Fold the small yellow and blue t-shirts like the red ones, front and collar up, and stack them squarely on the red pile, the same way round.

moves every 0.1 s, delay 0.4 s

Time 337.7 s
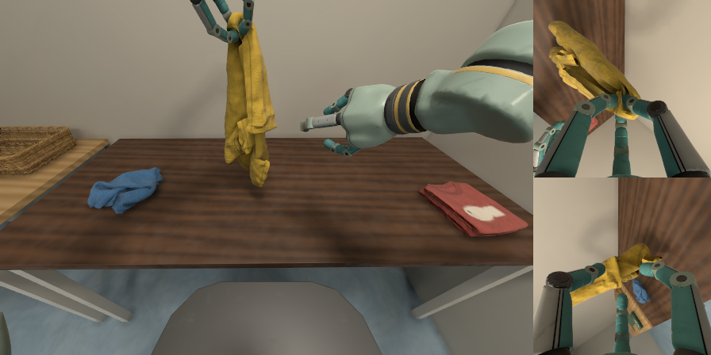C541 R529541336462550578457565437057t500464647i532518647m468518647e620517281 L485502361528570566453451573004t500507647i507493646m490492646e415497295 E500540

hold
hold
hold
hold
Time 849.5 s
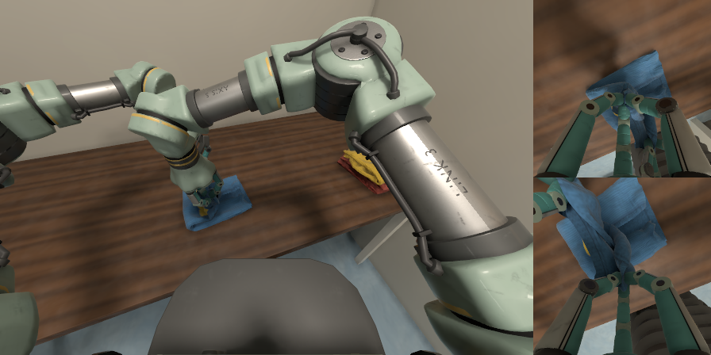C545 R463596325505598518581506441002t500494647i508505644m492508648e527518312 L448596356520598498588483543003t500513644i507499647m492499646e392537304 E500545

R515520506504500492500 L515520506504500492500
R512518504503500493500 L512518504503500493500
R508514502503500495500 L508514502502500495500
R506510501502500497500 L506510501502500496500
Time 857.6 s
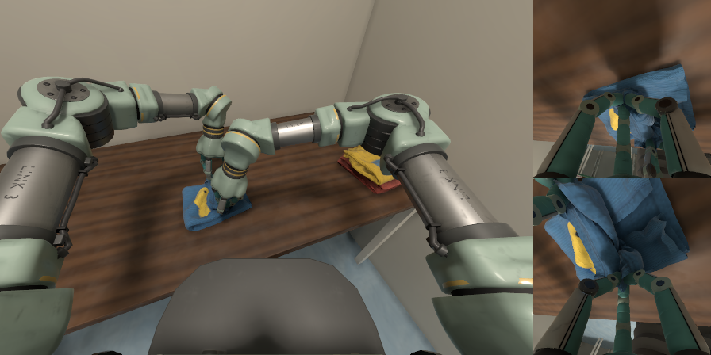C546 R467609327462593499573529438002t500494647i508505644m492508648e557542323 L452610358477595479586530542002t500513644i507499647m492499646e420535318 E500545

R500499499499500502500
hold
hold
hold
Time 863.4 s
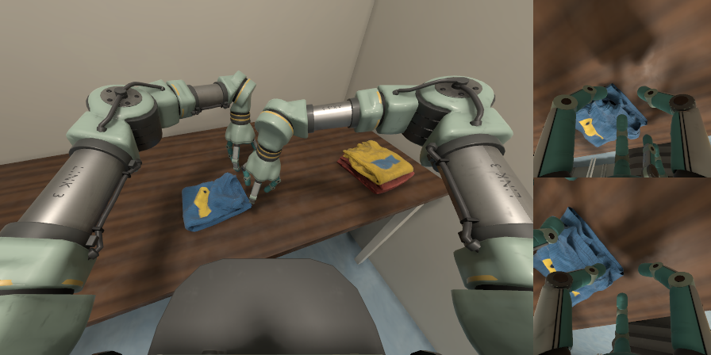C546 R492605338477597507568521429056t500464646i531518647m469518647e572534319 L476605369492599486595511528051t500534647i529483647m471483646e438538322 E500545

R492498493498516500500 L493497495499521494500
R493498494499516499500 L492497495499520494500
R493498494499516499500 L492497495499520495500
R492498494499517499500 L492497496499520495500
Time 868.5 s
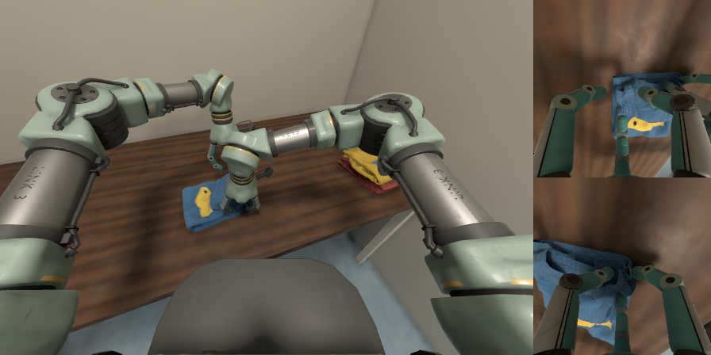C545 R480618333487598513508514401034t500479647i519511647m472515647e555542323 L468603366502599484584490446052t500534647i529483647m471483646e424537319 E500545

Rt500506500i495497500
Rt500506500i495497500
Rt500506499i494497499m500501500
Rt500507499i494496499
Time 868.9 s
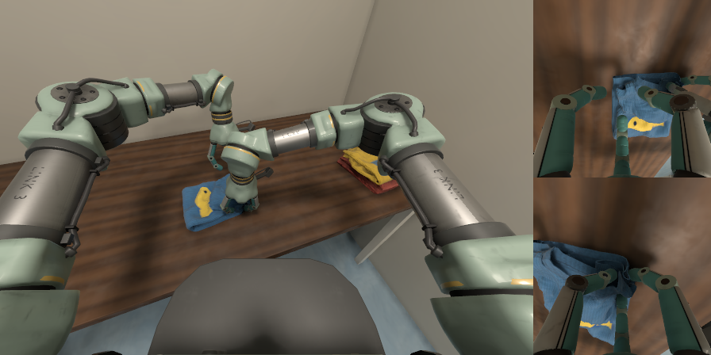C545 R480618333487598513508514401027t500484647i514508647m472516646e555542323 L468603366502599484584490446052t500534647i529483647m471483646e424537319 E500545

Rt500507499i493495499m499501501
Rt500507496i492494495m505498499
Rt500519488i476485482m522488491
Rt500530479i464478467m535480480
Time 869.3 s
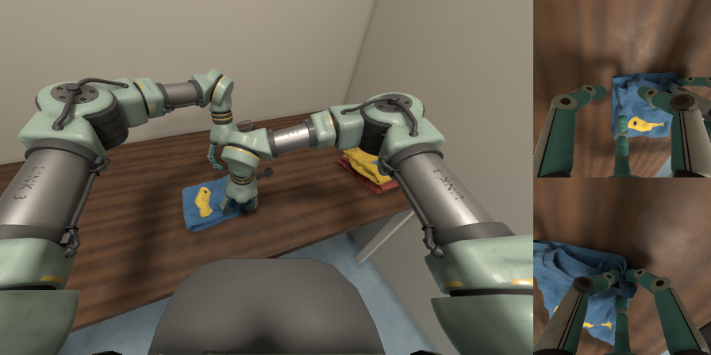C545 R480618333487598513508514401022t500489648i511507648m472516646e555542323 L468603366502599484584490446052t500534647i529483647m471483646e424537319 E500545

Rt500532477i462475461m535480477
Rt500530478m525486483
hold
hold
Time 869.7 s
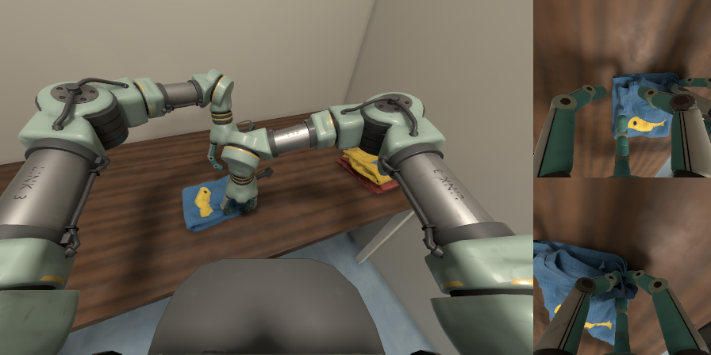C545 R480618333487598513508514401015t500492646i508508648m476513644e555542323 L468603366502599484584490446052t500534647i529483647m471483646e424537319 E500545

R500500499
hold
hold
R500500499
R499500499
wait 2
R500501499
R500501500
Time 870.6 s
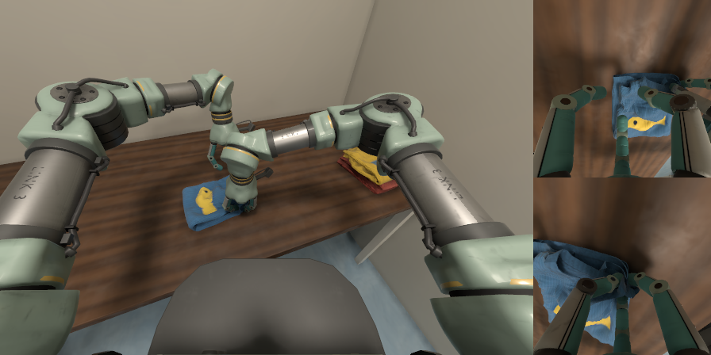C545 R480618333488598513508514401006t500495645i506510647m487508641e555542323 L468603366502599484584490446052t500534647i529483647m471483646e424537319 E500545

hold
R499501500
hold
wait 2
R499501499
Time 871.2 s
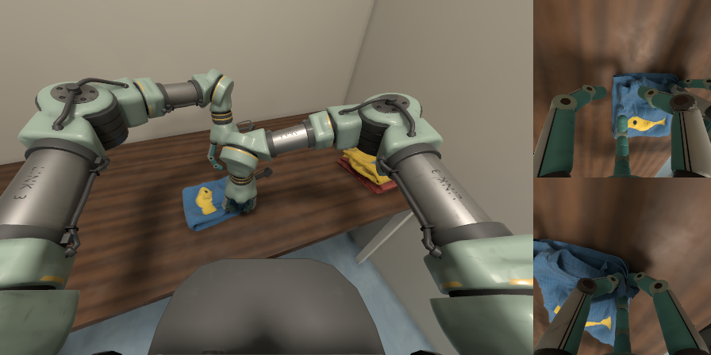C545 R479618334488598513508514401006t500495645i506510647m487508641e554542323 L468603366502599484584490446052t500534647i529483647m471483646e424537319 E500545

hold
hold
hold
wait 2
L499501498
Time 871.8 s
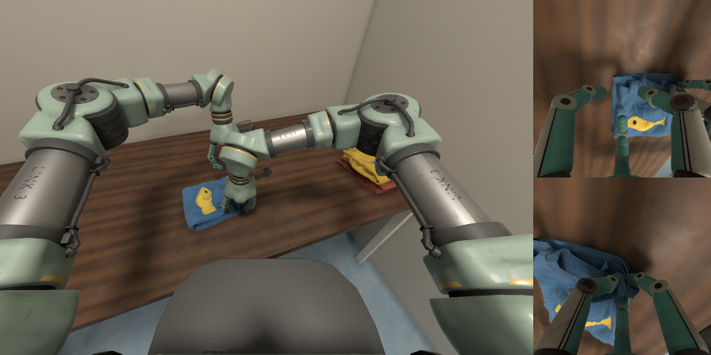C545 R479618334488598513508514401006t500495645i506510647m487508641e554542323 L468603366502599484584490446052t500534647i529483647m471483646e424537319 E500545

L499505496
L498510494
L498513493
L497516493
L497518494
L498519494
L499520495
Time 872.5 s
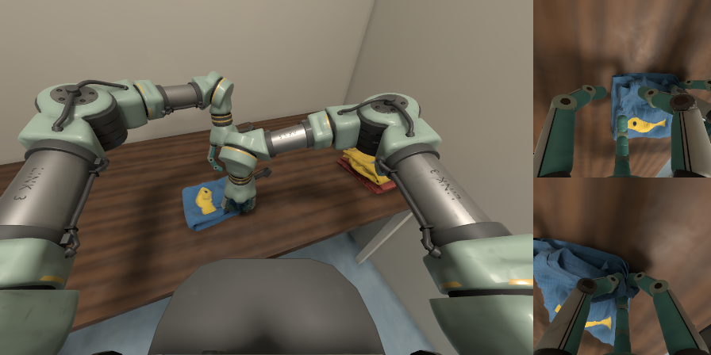C545 R479618334488598513508514401006t500495645i506510647m487508641e554542323 L468605365502599484584490446052t500534647i529483647m471483646e423538319 E500545

L500518495
L500516496
L500511497
L500507498
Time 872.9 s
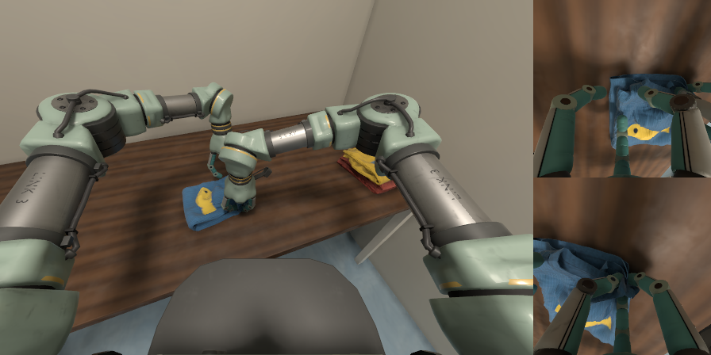C545 R479618334488598513508514401006t500495645i506510647m487508641e554542323 L467612363502599484584490446052t500534647i529483647m471483646e420542319 E500545

L500504499
hold
hold
hold
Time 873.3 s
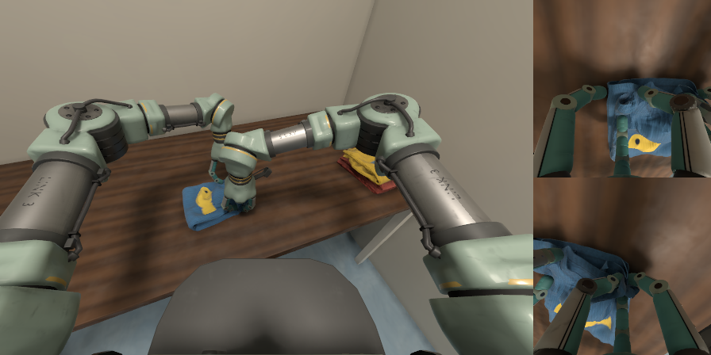C545 R479618334488598513508514401006t500495645i506510647m487508641e554542323 L467617362502599484584490446052t500534647i529483647m470483646e420545319 E500545

Lt500497500i498502500m502500501
Lt500494500i496503500m504502501
L500500498i496503500m504502500
Lt500494500i495502500m505502500
Lt500494500i495502500m505503500
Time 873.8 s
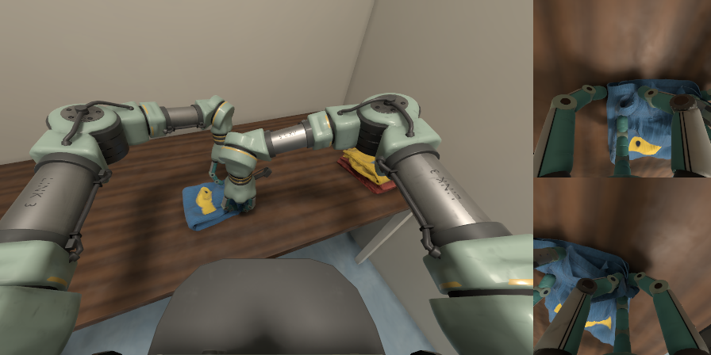C545 R479618334488598513508514401006t500495645i506510647m487508641e554542323 L467618362502599484584490446051t500533647i529483647m471483646e420545320 E500545

Lt500494500i495502500m505503500
Lt500494500i495503500m505503500
L501501499t500494500i496503500m505503500
Lt500493500i495503500m505503500
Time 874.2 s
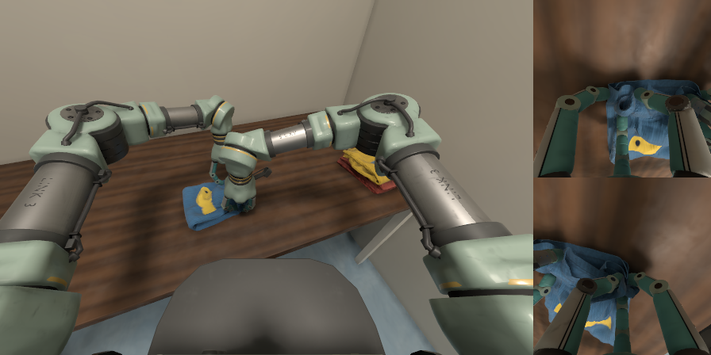C545 R479618334488598513508514401006t500495645i506510647m486508641e554542323 L467618362502599484584490446040t500527647i523486647m474485647e420545320 E500545

Lt500493499i495503500m506503499
Lt500492499i495503500m502501499
Lt500493499i495503499
Lt500493499i494503499
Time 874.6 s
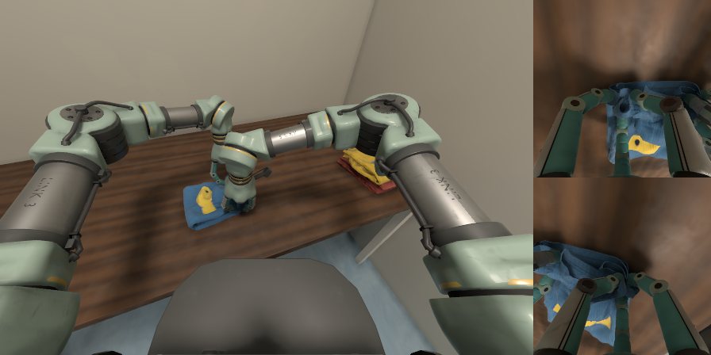C545 R479618334488598513508514401006t500495645i506510647m486508641e554542323 L467618362502599484584490446030t500520648i518489647m476487647e420545320 E500545

Lt500493499i495503500m501500500
Lt500498499i495503500
Li494504499m501500500
Li493504499
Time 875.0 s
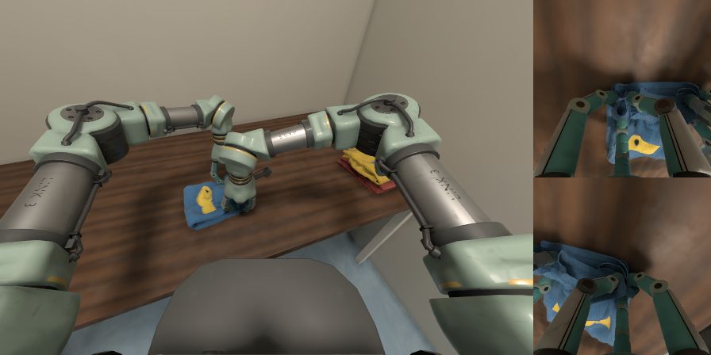C545 R479618334488598513508514401006t500495645i506510647m486508641e554542323 L467618362502599484584490446022t500514648i513492647m477487647e420545320 E500545

Li493504499
Li493504499
Lt500489495i486508491m512507495
Lt500477487i472516477m527516485
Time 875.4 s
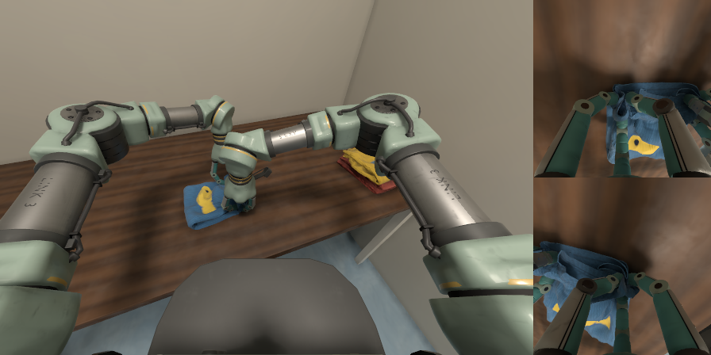C545 R479618334488598513508514401006t500495645i506510647m486508641e554542323 L467618362502599484584490446019t500514648i510494648m477487647e420545320 E500545

Lt500467477i463522461m537521472
Li464523461m532518475
Li464523462m528515478
hold
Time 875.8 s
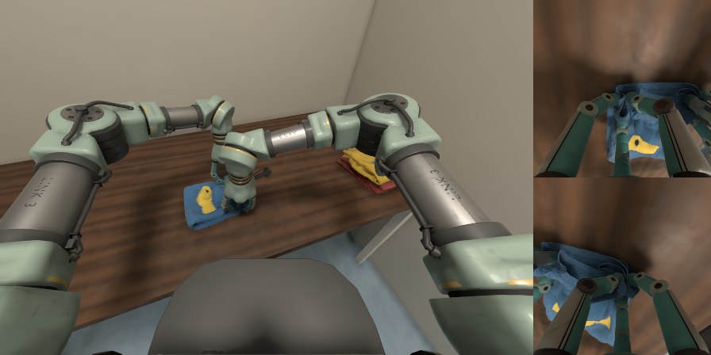C545 R479618334488598513508514401006t500495645i506510647m486508641e554542323 L467618362502599484584490446010t500512646i506494647m483491644e420545320 E500545

L500500499
L500500498
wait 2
L500500498
hold
L500501498
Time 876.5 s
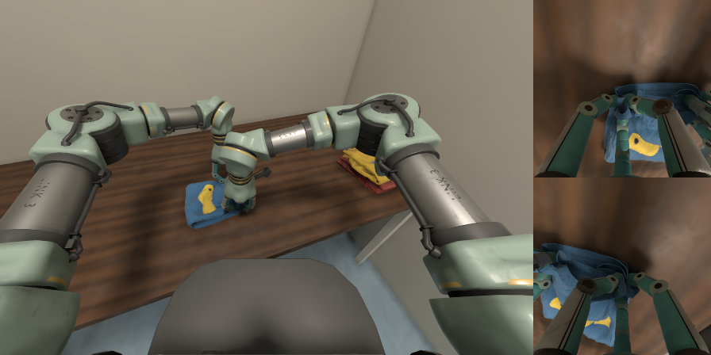C545 R479618334488598513508514401006t500495645i506510647m486508641e554542323 L467618362502599484584490446006t500511646i506494647m487494642e420545319 E500545

hold
L500501498
hold
L500501497
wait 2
L500501498
hold
L500502497
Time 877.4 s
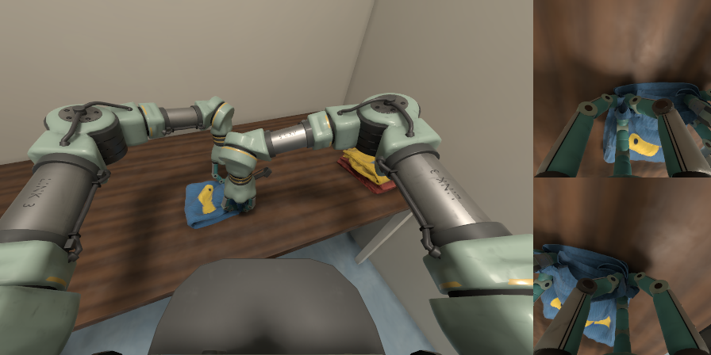C545 R479618334488598513508514401006t500495645i506510647m486508641e554542323 L467618361502599485584490446006t500510645i506494647m487493642e419545319 E500545

L500502497500500500500
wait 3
R500497499 L500496499
R500492498 L499492499
R500487498 L499487500
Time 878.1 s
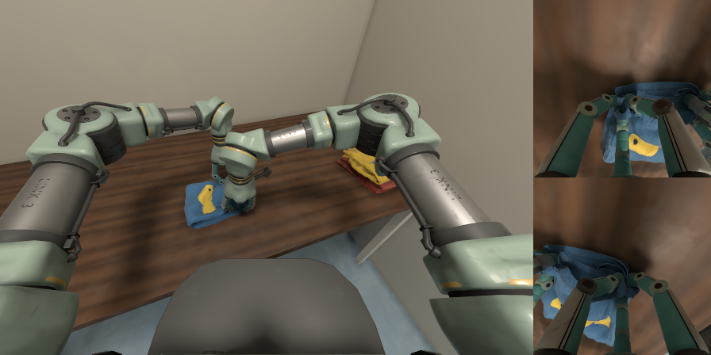C545 R479618334488598513508514401006t500495645i506510647m486508641e554542323 L467618361502599485584490446006t500510645i506494647m487493642e419546319 E500545

R500484497 L499485500
R501484497 L499483500
R501485497 L499484500
R501489497 L499488500
hold
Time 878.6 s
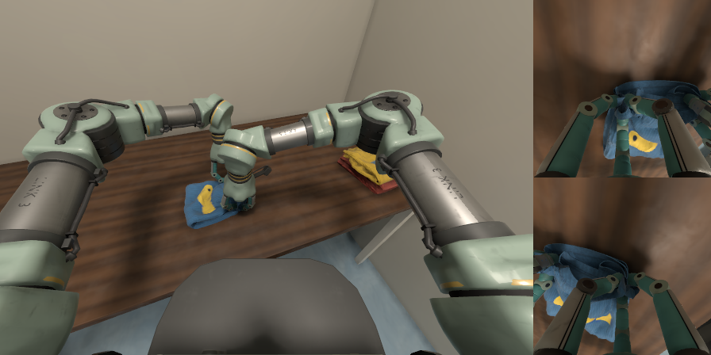C546 R479615333488598513508514401006t500495645i506510647m487508641e554540322 L467615361502599484584489446006t500510645i505494647m487494642e419543319 E500545

hold
hold
hold
hold
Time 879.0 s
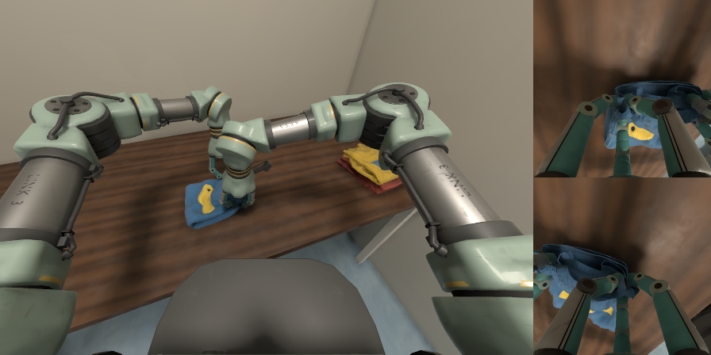C545 R479611333488598513508514401006t500495645i506510647m487508641e554538322 L466611361502599484584490446006t500510645i505494647m487494642e418541318 E500545

R496492497 L496492497
R490485494 L491485494
R483474490 L484474491
R478466488 L480467489
R478458487 L478458488
R481453488500499500500 L478453487500499500500
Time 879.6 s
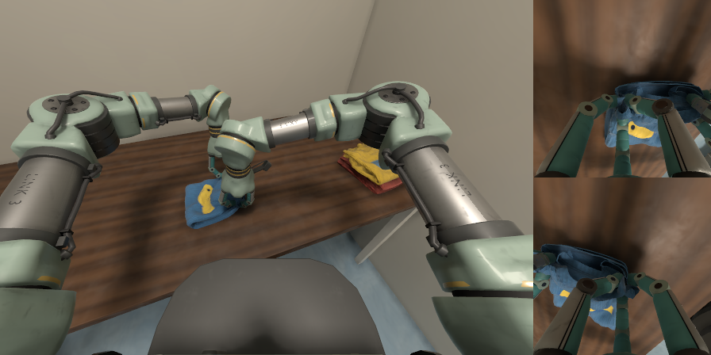C546 R477609332488598513508514401006t500495645i506510647m487508641e553536322 L465609361502599485584490446006t500510645i505494647m487494642e417540317 E500545

R486450489500497500500 L479449488500497500500
R490448491500495500500 L481447488500495500500
R493446492499494501500 L484446489500493500500
R495447494499492501500 L488446489500492500500
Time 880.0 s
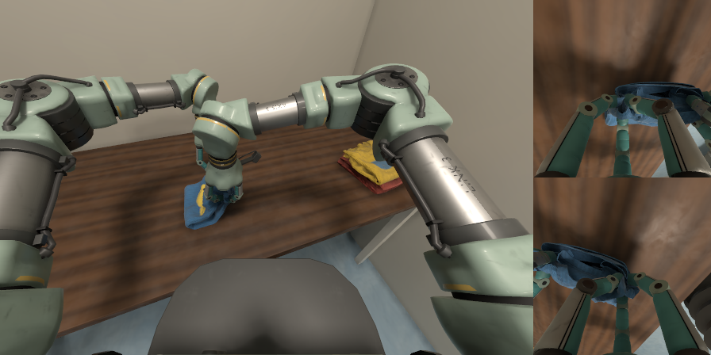C546 R470597329488598513508514401006t500495645i506510647m487508641e547528319 L458597357503599485584490446006t500510645i505494647m487494642e410531313 E500545

R500453496500488500500 L494453491500488500500
R506462500501484500500 L500461493500484500500m527515479
R514470504501480499500 L505470494500480500500
R522475509501478499500 L508474495500478499500
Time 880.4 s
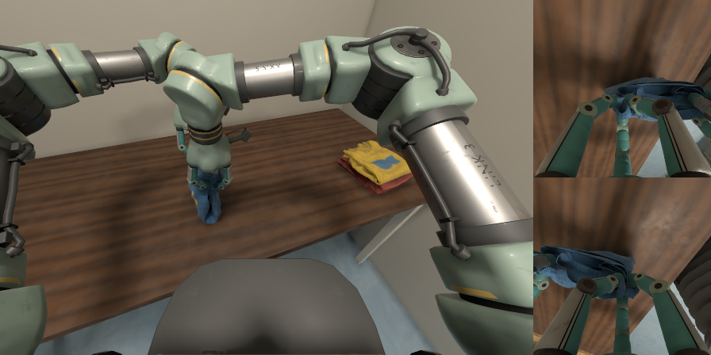C545 R467579326487598511515513402006t500495645i506510647m487508641e545518315 L451579354504599485587489452006t500510645i506494647m487494642e405521307 E500545

R528477512501478499500 L511477495501477499500
R533479514501478499500 L513479495501477499500e501498499
R536481516501478499500 L514481494501477500500e502499500
R537483517501477499500 L515483494501478499500
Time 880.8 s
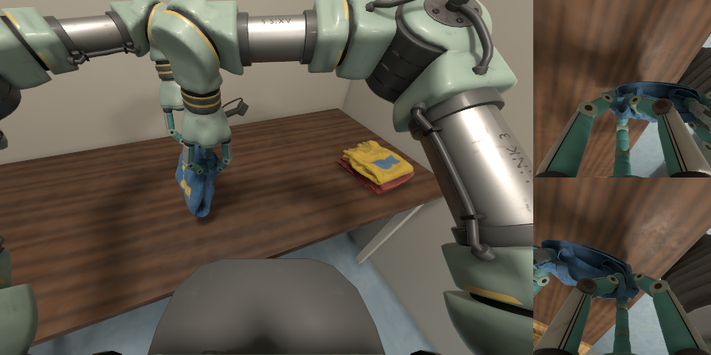C545 R470568328486599509536514408006t500495645i506511647m486508641e548511313 L452568352507599487595489472006t500510645i506494647m488493642e405516304 E500545

R535486517501477500500 L516486494501478499500
R532488516501477500500m525487482 L516488494502478499500
R530490517502477500500 L517490494501477500500
R529491518502478499500 L518491494502477500500
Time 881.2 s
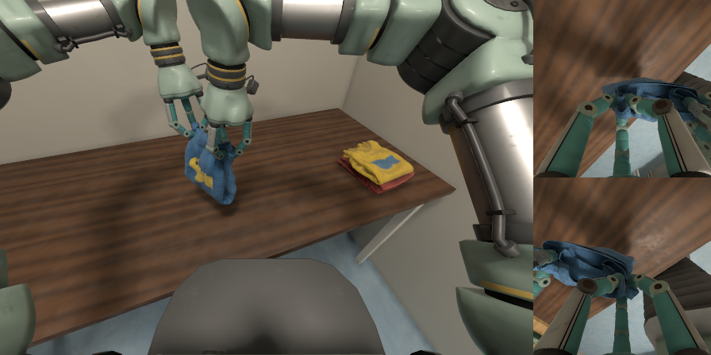C545 R481561333485599507559514420006t500496645i505511647m486507641e558509311 L456561351512599491599488499005t500510645i506494647m489493642e405514303 E500545

R528493519502478499500 L521492495502477500500
R528493520502478499500 L523493495502477500500
R528494521502477500500i466471462 L524494495502478500500
R528494521502477500500 L525494495502478500500
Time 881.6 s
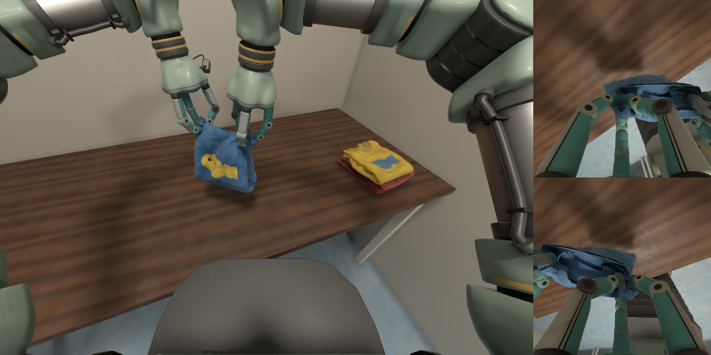C545 R491558339483599504578516440006t500496645i504511647m485506641e566508310 L462557349514599496596487525005t500511645i506495647m489493641e405514303 E500545

R527495521502477500500 L526495494502477500500
R525495521502477500500 L526495495501477499500
R523496520502477500500 L526496495501477499500
R521497519502477500500 L525496495502477500500
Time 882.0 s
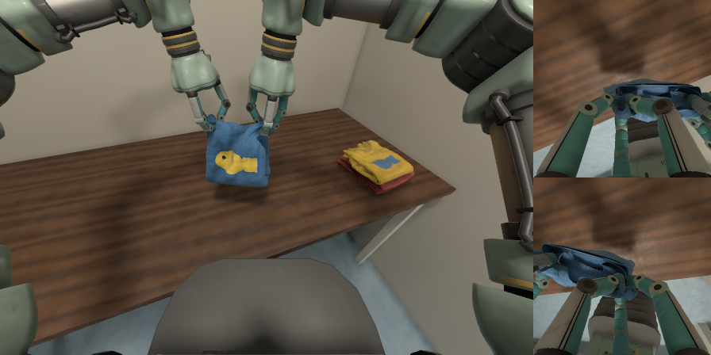C545 R501556347483599501591516463006t500496645i503512647m485505641e570509310 L470556348514599502586486549005t500511645i507495647m490493641e408513304 E500545

R520497519503478500500 L526497495502478501500
R520497519503478501500 L527497495502478501500
R519497519502478501500 L528498496502477501500
R518498518502477501500 L528498496502477501500
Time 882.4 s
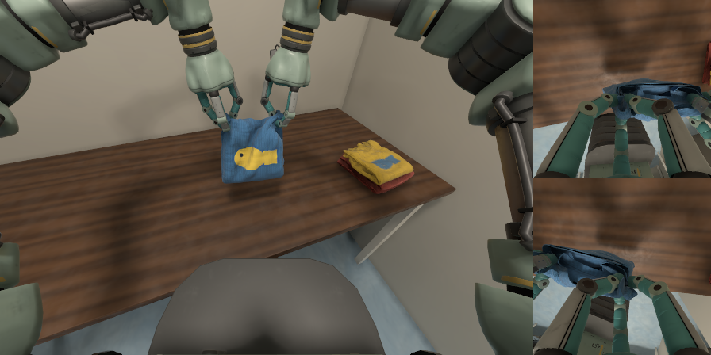C545 R508555353483599499598517486006t500496645i502512646m484505641e572509310 L477555347514599507572485568005t500511645i507495647m490493641e411512306 E500545

R516498518502477501500 L528498496502477501500
R515498517502477501500 L528498496502478501500
R512498515502480500500 L526498496502480501500
R510498512502482500500 L523498497502482500500
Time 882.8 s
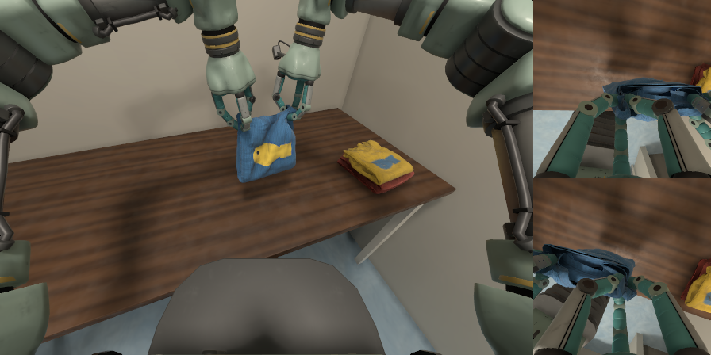C545 R515554361482598496597518516006t500496645i501512646m484504641e570510310 L488554346509599513549484586005t500511645i507495647m491492641e421510308 E500545

R507499508502486500500 L517498497501486500500
R504499505501490500500i469470464 L512499498501490500500
R502499502501495500500 L506499498
hold
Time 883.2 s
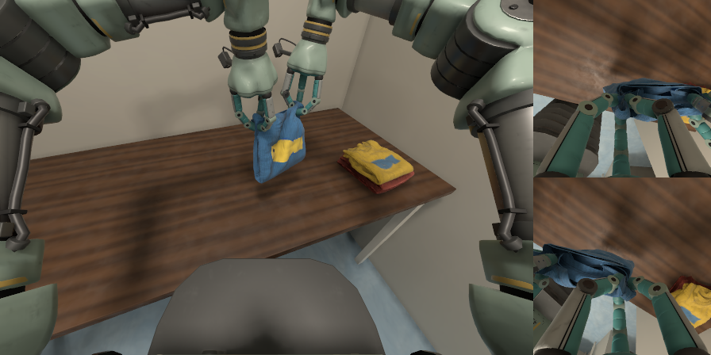C546 R520554367483598494590518539006t500496645i500512646m484503641e566511312 L497554346505598517526482595005t500511645i507496647m491492641e430508309 E500545

Rt500529478
hold
hold
hold
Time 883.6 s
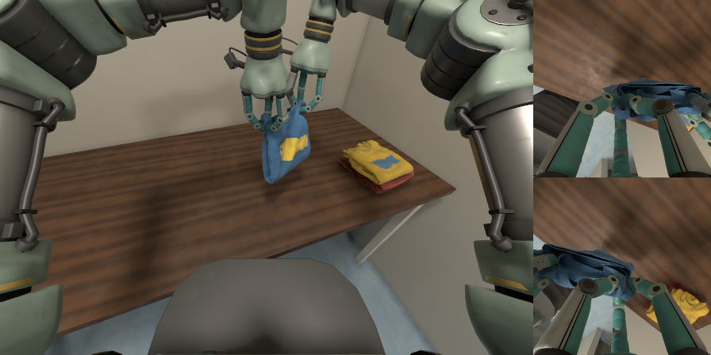C546 R521554369483598493586518547006t500496645i500512646m483503641e564511312 L500554345503598518518482597004t500511645i507496647m491492641e434507310 E500545

hold
hold
hold
hold
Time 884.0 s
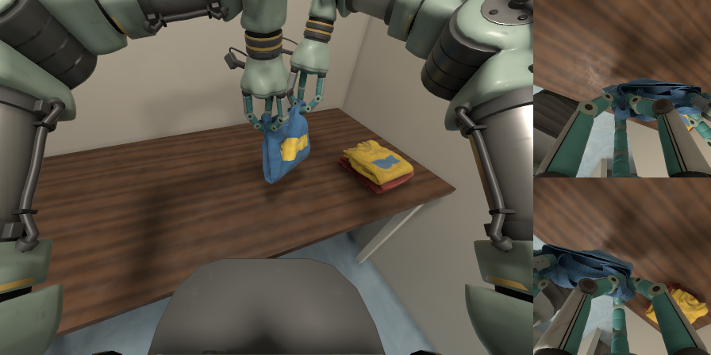C545 R521554369483598493586518547006t500496645i500512646m483503641e565511312 L500554345503598518518482597004t500511645i507496647m491492641e434507310 E500545

hold
hold
hold
hold
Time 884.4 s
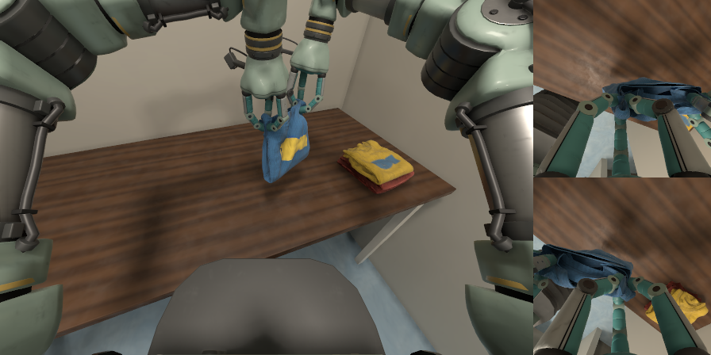C545 R521554369483598493586518547006t500496645i500512646m483503641e565511312 L500554345503598518518482597004t500511645i507496647m491492641e434507310 E500545

hold
hold
hold
hold
